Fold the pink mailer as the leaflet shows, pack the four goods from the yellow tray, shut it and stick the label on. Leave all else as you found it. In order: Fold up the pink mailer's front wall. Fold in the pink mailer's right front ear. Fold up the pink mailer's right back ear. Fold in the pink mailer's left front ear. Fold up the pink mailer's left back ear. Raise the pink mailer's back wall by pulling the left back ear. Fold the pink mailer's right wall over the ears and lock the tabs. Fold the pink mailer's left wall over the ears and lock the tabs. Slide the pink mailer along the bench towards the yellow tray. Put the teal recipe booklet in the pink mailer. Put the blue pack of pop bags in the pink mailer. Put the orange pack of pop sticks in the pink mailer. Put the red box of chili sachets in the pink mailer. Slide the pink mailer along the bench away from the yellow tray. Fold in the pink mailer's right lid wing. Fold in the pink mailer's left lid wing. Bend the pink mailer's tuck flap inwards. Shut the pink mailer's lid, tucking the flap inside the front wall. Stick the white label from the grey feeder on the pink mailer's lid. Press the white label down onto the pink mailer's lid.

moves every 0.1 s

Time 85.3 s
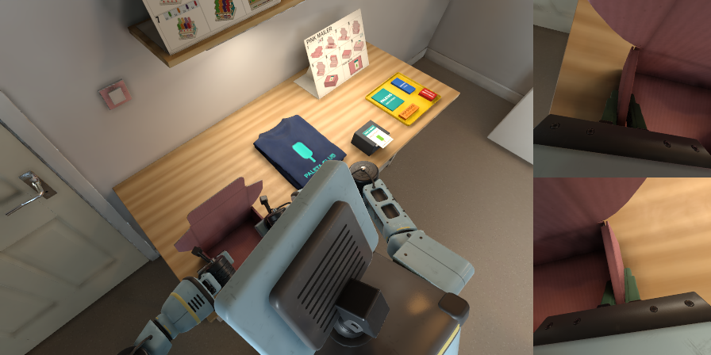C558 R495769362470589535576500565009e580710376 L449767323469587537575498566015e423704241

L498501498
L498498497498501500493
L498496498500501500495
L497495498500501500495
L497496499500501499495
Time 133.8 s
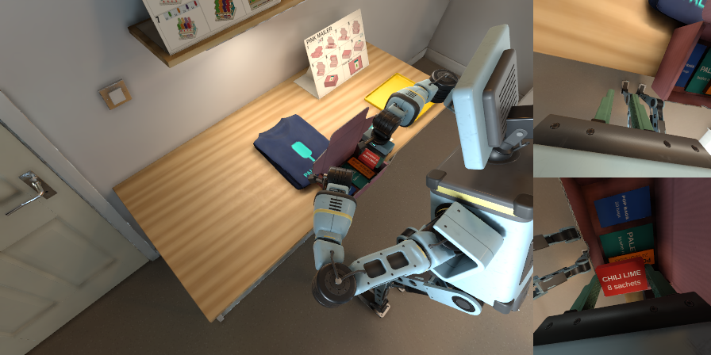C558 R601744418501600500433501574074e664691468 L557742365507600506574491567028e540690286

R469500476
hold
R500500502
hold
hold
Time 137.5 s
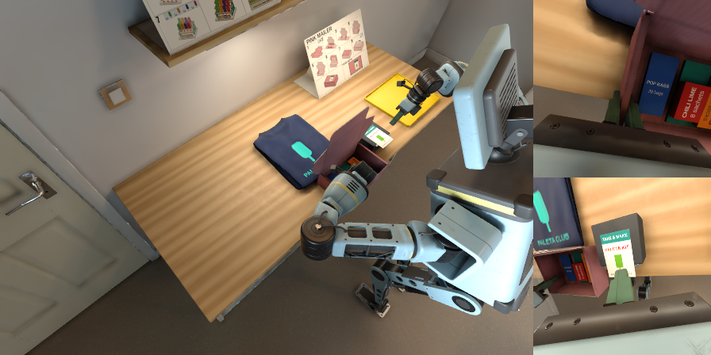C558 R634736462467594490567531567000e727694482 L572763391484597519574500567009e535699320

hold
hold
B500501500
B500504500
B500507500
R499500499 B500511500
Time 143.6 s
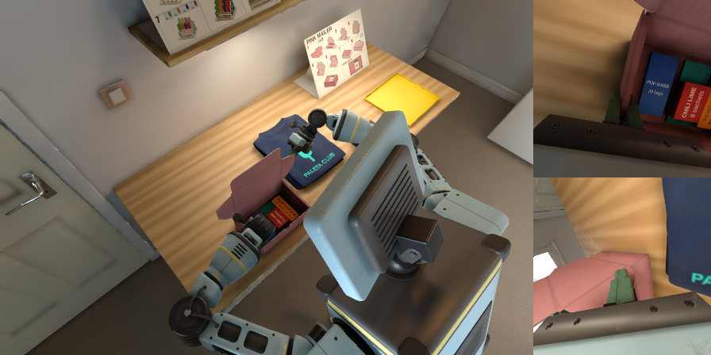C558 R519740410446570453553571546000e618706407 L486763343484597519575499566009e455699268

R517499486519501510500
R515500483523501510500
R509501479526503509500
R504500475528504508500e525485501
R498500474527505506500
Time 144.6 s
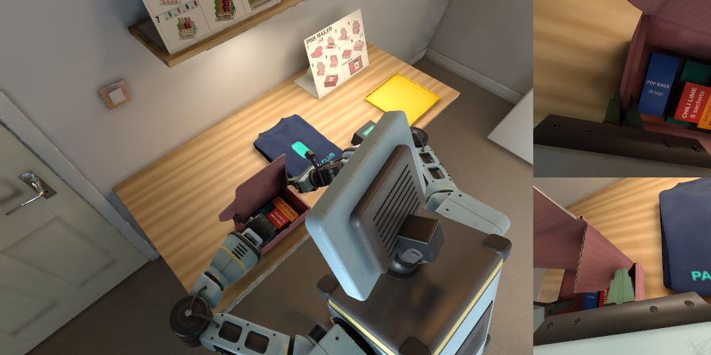C558 R518739391434568533560520578000e625704408 L486763342484597518575500566009e454699268

R477500493514513497500
R477500499511512496500
R478500504509510496500
R480500508506507496500
R485500508503505497500e480495494
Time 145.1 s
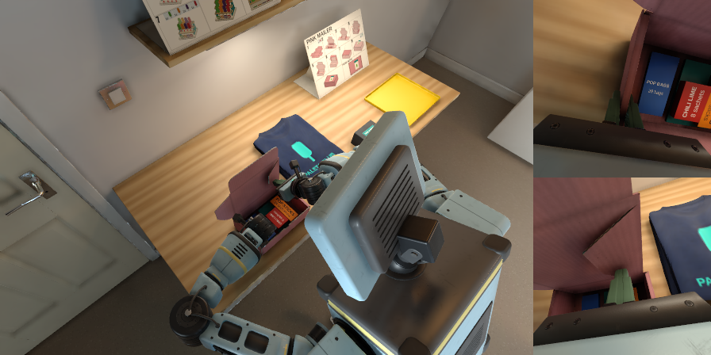C558 R507739392446564555573503568000e602704403 L486763342484597518574500567009e455699268

R492501506
hold
hold
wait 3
R499501502
hold
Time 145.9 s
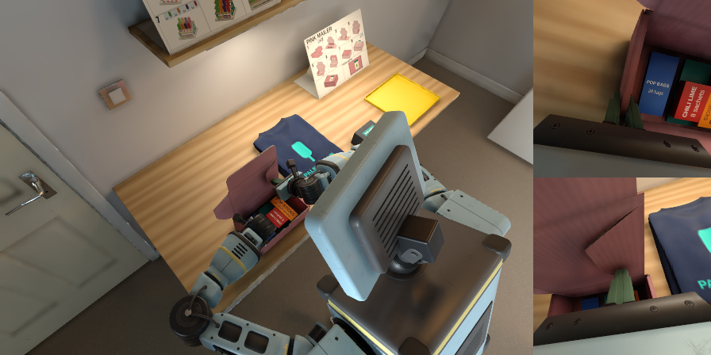C558 R506739393447564556574503567000e600703403 L486763342484597518574500567009e455699268

hold
hold
R511496486
R522492472
R525490466e499497500
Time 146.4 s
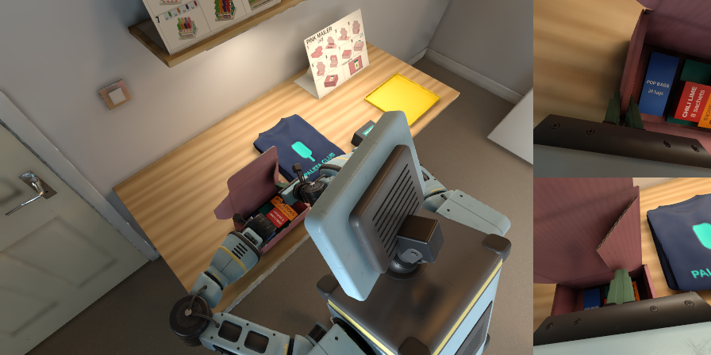C558 R512737385447564556574503567000e601704403 L486763342484597518575500567009e455699268

R523492468500500500528e496495499 L501501500500501500519
R515495479
L500500500
hold
R503502500498500498500 L500497500
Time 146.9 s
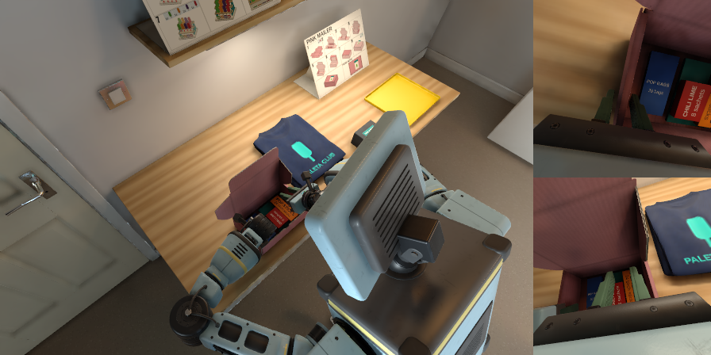C558 R517736378447564556574502567028e599702402 L486763342484597518575500566028e455699268

R522513499491500490500 L503485496
R542525499483501482500 L505471492501500500500
R544535501480501480500 L496456489507501501500
R534542503483501483500e527512505 L481450487511501500500
R512550507490500490500e516517500 L463461491510503488500
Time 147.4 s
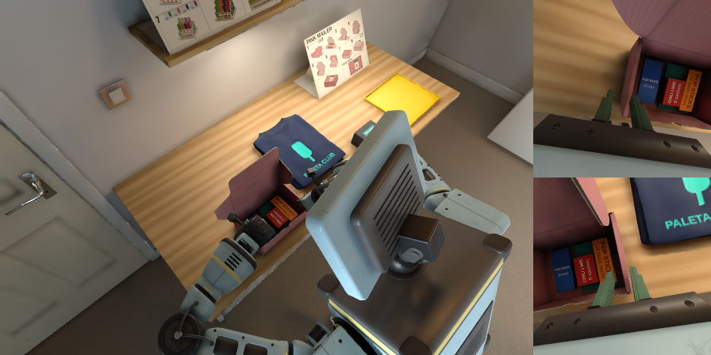C558 R534752379470589535575500566028e612707405 L482743337486595529576492564028e452692258

R494553511e505523496 L449476497508505475500
R491536508499500499500 L445485503507506470500
R496512503500500500472 L449488507506506471472
L459491514507504474500
L470498523506502478500
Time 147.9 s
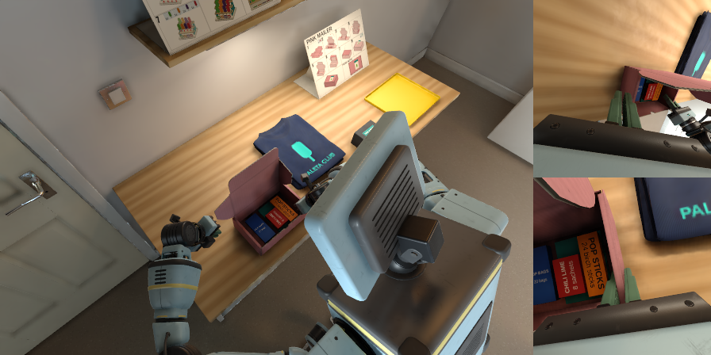C558 R532764381471590533575500566009e613713404 L458736340532586539568450554004e450696243

L477502529505501480500
L486504534505501482500e505510541
L509506540503500486500
L528506538503499492500
L526505515507499502500
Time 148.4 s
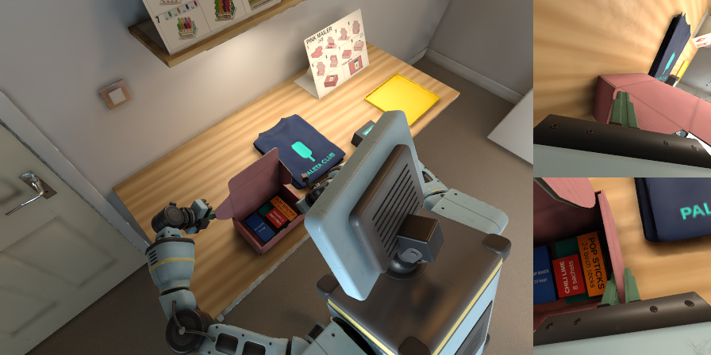C558 R532764381471590533575500566009e613713404 L459738360556570545551428548000e453702262

L515501490511499512500
L512500481512499519500
L516500484513498523500
L521500489512497526500e497487464
L524500494511496527500e498482475
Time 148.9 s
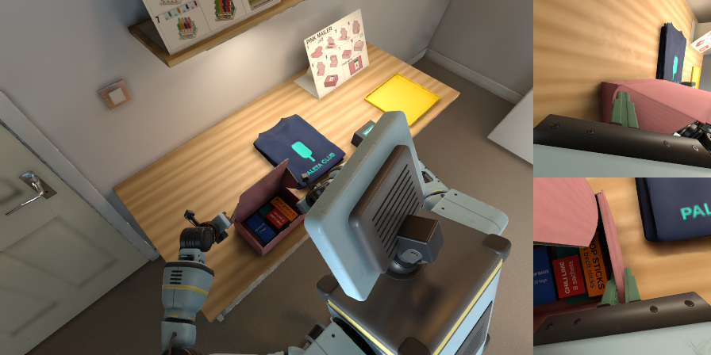C558 R532764381471590533574500567009e613713404 L467738352524574563575445536000e451700242

L525499500509495525500
L524499505507494522500
R499500500 L521500509505492520500
L519500512503490521500
L517500516502488520500
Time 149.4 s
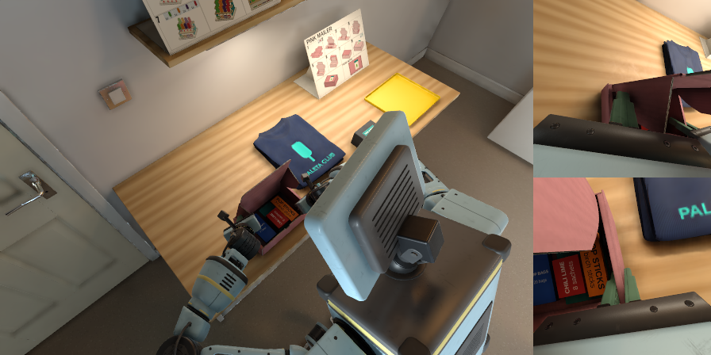C558 R533764381471590533575500566009e613713404 L477738356483569570586476545000e451698247

L515500520500488517500
L509500522499488514500
L504500522498489512500
L499500521497490509500
L494499520497492506500
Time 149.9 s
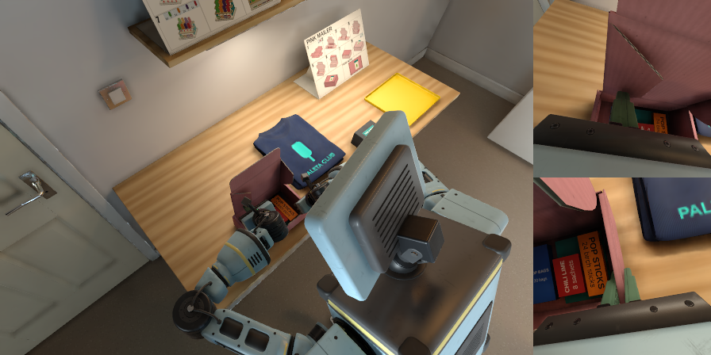C558 R532764382472590533576500565009e613713404 L480738367455565562579495562000e456700271

L493500515498495504500
L495500508
L498500503
hold
hold
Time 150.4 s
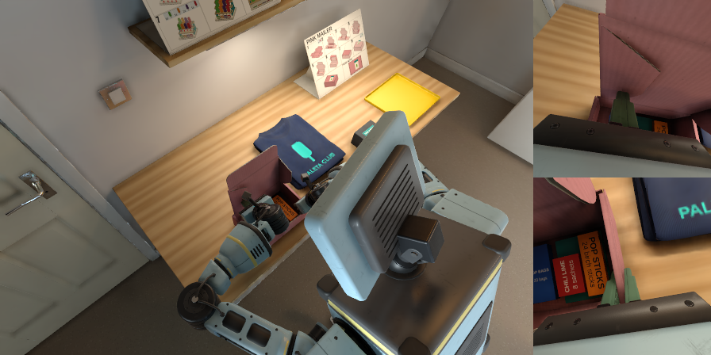C558 R532764381472590533576500565009e613713404 L479738370452564560577498564000e458700276

L502498498500500499500e499495499
L515486485497501495500e496487494
L527472472494505492540e494481489
L524462471494514493540e490478476
L512461477496524495540e488479462
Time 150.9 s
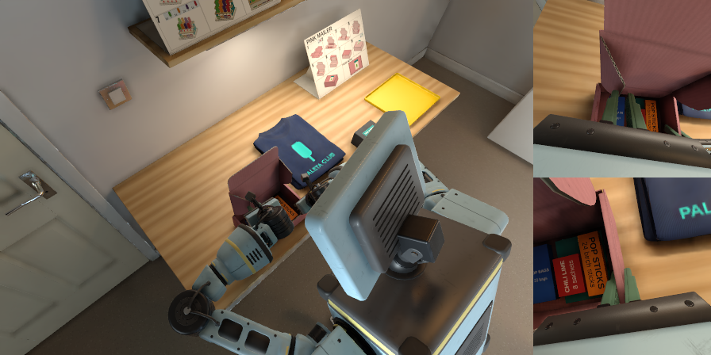C558 R532764381471590533575500566009e613713404 L487728361464572560583495556014e455693271

L500462486498531498540e488477453
L493465491500534500531e491481452
L489466495501534501500
L488469497501533501500
L488470499501532501500
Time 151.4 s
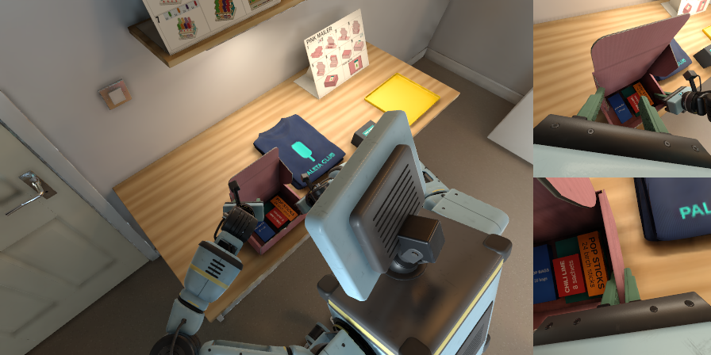C558 R532764381471590533575500566009e613713404 L484708356507572569600496494060e451685249

L488472503501532501500
L487476509502532501500e500510512
L486479513502531501500e502515529
L487484517501531501500
L490489521501530501500
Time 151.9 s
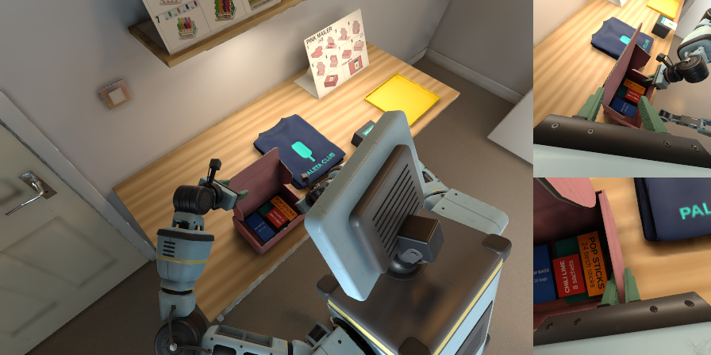C558 R532764381471590533575500566009e613713404 L477696361540571558584498445060e452688258

L494497523501528501500
L507513526501518501500
L521530528
L519527519
L507510507501499500460
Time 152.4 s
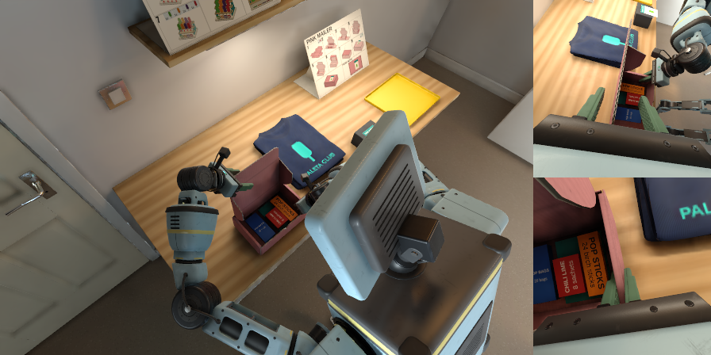C558 R532764381471590533575500566009e613713404 L482704374553571546566500424060e457692276

L500500501501499500460
L499500500500500500460
L500500500500500500460
L500500500500500500473
hold
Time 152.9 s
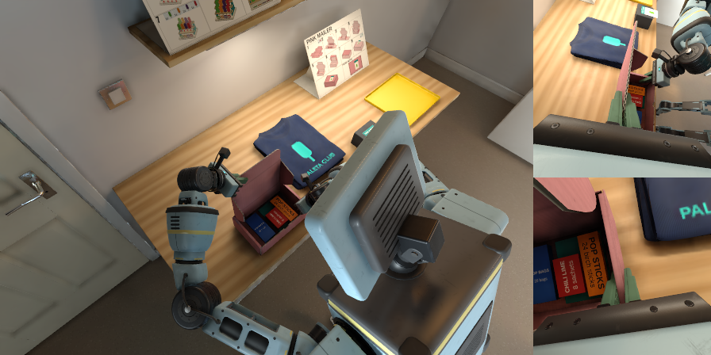C558 R532764381471590533575500566009e613713404 L482704374553571546566500425003e457693276

hold
hold
L500501499509500508500e494499486
L501501498518500516500
L504503494525500523500
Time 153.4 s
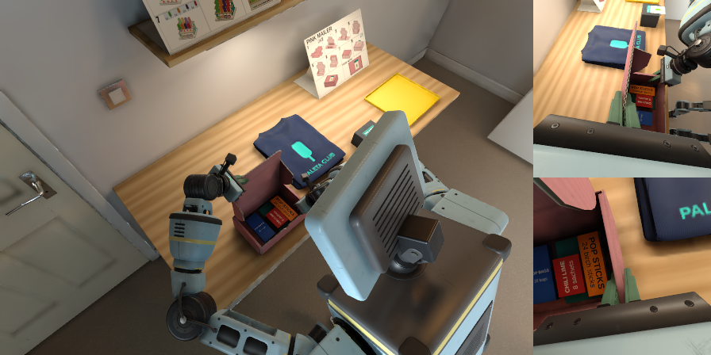C558 R532764381471590533575500566009e613713404 L482704373545570556565517426002e455693271

L505505493529500526500
L505507492530500527500
L505508493529500526500e494511461
L504509494527500525500e497513468
L504510495525501523500e501526476
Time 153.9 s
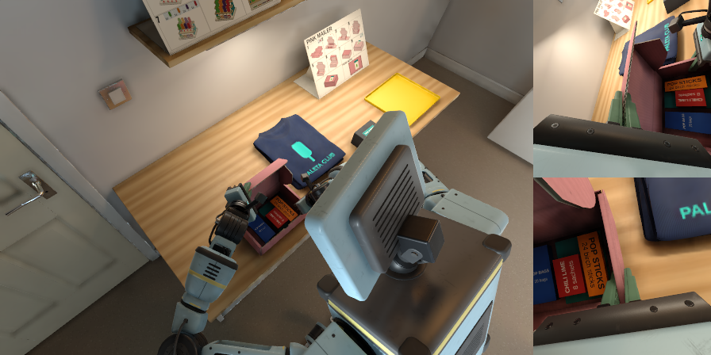C558 R532764381471590533575500566009e613713404 L486707369515542590539581456003e451700251

L504510496524501522500e506543481
L502511498524501521500e512552485
L501511499524501521500
L501511499525500522500
L500511500525500522500
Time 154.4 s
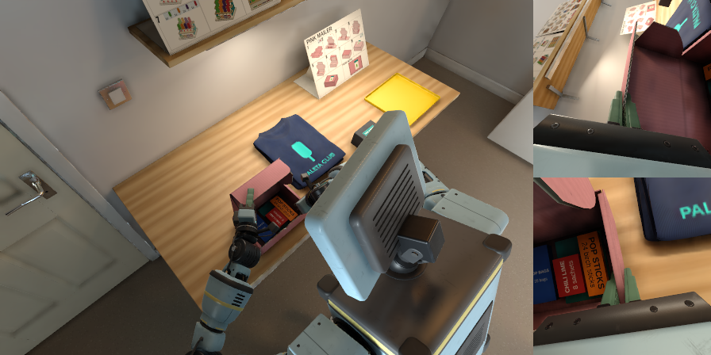C558 R532764381471590533575500566009e613713404 L487712368507500600501600500003e458726242

L499511501523500521500
L499510500520500518500
L500507499514499513500
L500503498502499503500
L500498498491499492500
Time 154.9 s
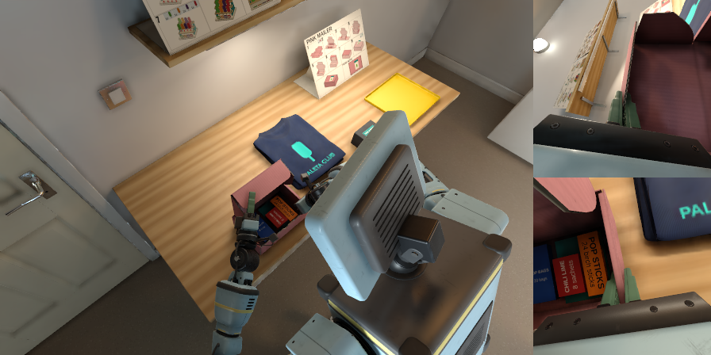C558 R532764381472590533575500566009e613713404 L488715367510478597480595524002e471746240

L502493497481499483500
L503491496476500478500
L503490496474500477500
L502491497475500478500
L500492499477500480500e486457512
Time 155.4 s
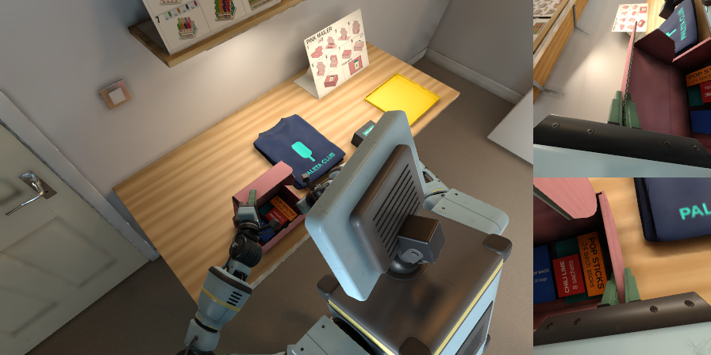C558 R532764381470589534575500566009e613713404 L489711365507518598516597481003e455717242

R500500500499500499519 L499493501479501481521
L499496501487501488500
hold
hold
R500498499 L500498498
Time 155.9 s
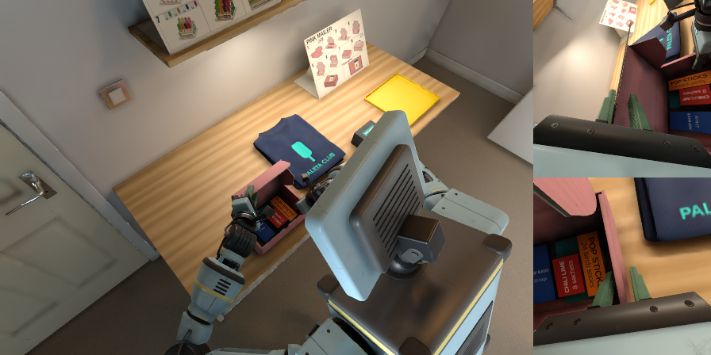C558 R532764381471590533575500566028e613713404 L489709365513535593533587462024e452708246

R503487496 L498491480
R507473494499500500500 L494483460500499500500
R510460502489497501500 L493475451497498500500
R512456514477493503472 L495471458493497500500
R510470530473493505500 L498473484485493500500
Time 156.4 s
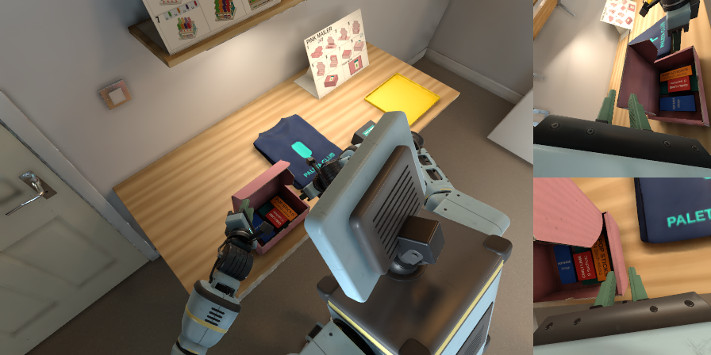C558 R537747384467594511571517569016e622707407 L486698346509542590535584458024e452699229

R507489540474494507500 L500476509477489500500
R501503545475495508500 L502484526473487500540
R493508546476496508500 L504495537473486500540
R485510543477497508500 L505502542475486500540e517464581
R474511534481498507500e474512498 L505505540477488501527
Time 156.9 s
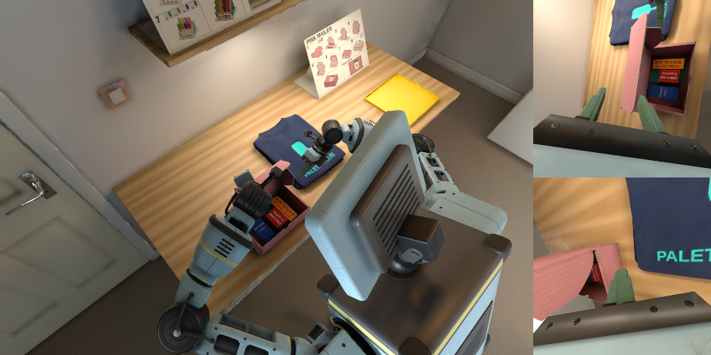C558 R535749405456585471561552559000e634711406 L487693360492576565547560435056e454682265

R466512526484500505500e460510497 L504505536479489501500
R462511518487500503500 L503505534481490500500
R465511503490500502500 L503505532482490500500
R466509491492500501500 L503504530483491501500
R467510485493500500500 L504504528485492501500
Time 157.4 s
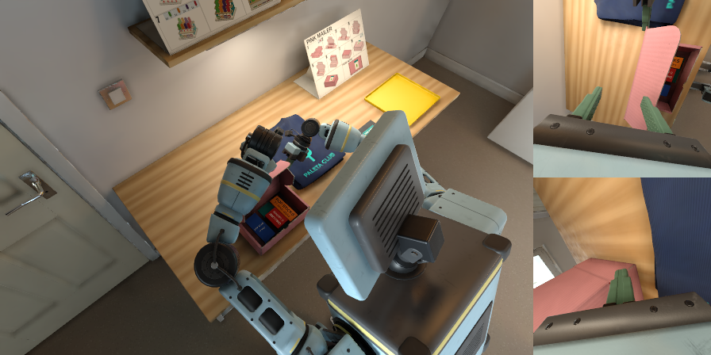C558 R516755411451573451557568545000e611716403 L489695379483593531560535428068e472671294

R463511473493500499500 L503503519490494501500
R459512461494501498500
R474509464496501498500e484506491
R496503477e507504500
R507500491e513502504
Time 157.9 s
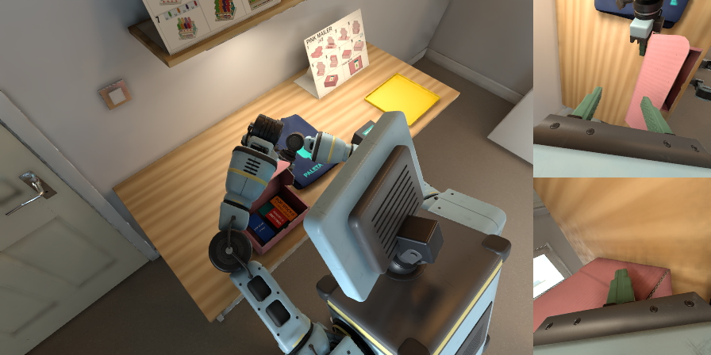C558 R502759396453569445559571538000e600719398 L489696383481596522563529428068e479669302

hold
hold
hold
hold
hold
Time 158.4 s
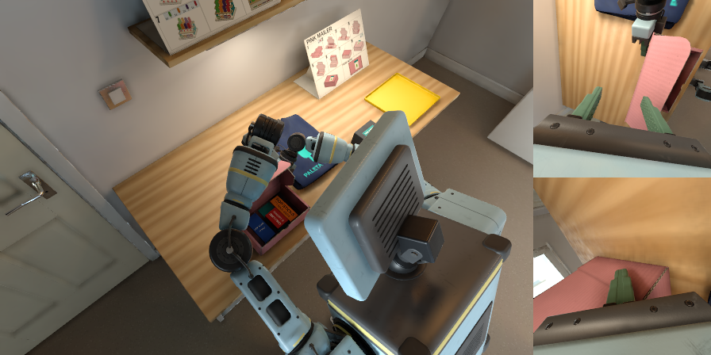C558 R503759395452569445559571538000e601720399 L490696383480596522563529428068e479669302

L504507496
R500500500 L507514491499500499500
L509517489
L510516488499500499500
L516518483499500499500
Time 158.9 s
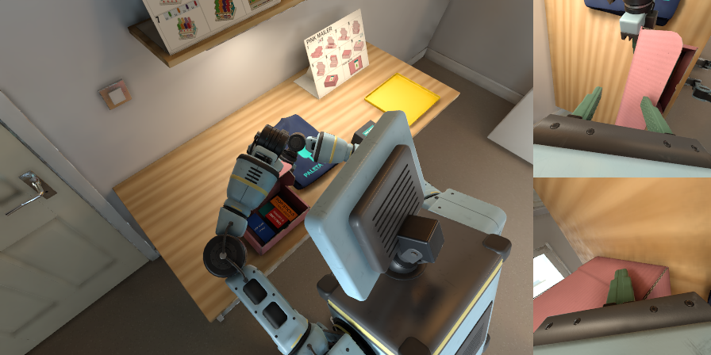C558 R503759395453569445559571538000e601720399 L494703378482596521563528428068e476673300

L521521477498500498500
L522525476499500499500e489511491
L520529478
L517531482
L513530485501500501496
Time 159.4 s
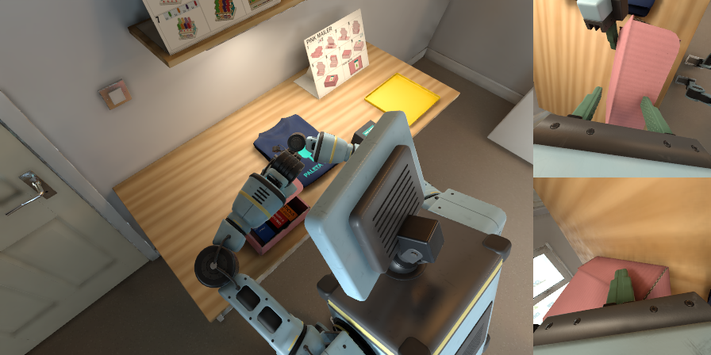C558 R503759395453569445559571538000e601720399 L504718367482596520564527428068e470680295

L511526488503500502500
L508522491504500504493
L507521493505500505500
L506521494506500505497
L505524494507500506500
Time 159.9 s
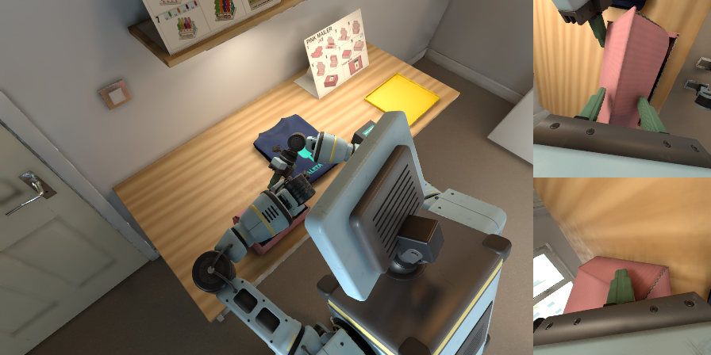C558 R503759395452569445559571538000e601720399 L509730362475592529561538431057e467686293

L505527494507500507500
L503526496507500507500e500509500
L502522498506500505500
L501517498503500503500
L501515498
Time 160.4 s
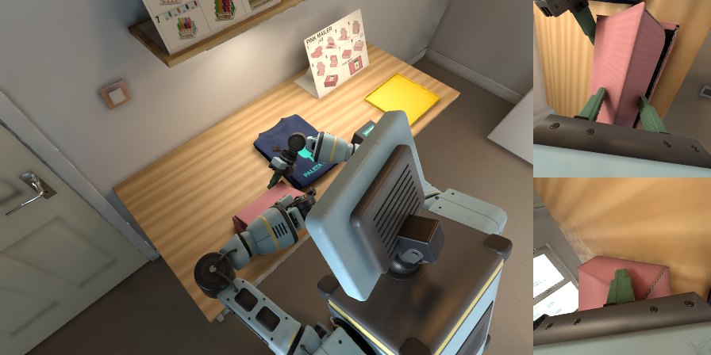C558 R503759396452569445559571538000e601719399 L511740359468587537557549435058e467692293

L501513499499500499500
L501513498497500498500
L501512498496500497500
L501512498494500495517
L504509495491500492500
